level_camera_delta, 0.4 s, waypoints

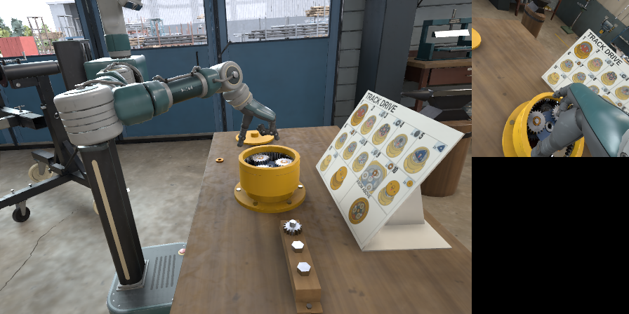R 51 293 785, -4 100 8, 95 1 32, 71, tips 15 -12 123, 15 106 124, 6 43 79, -10 41 66, -22 39 59. Base. Camera 453, -2 40 92, 100 6 0

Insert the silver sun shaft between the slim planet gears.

R504503475499507499480t500516500i500489502m500500496r500500500l500501500
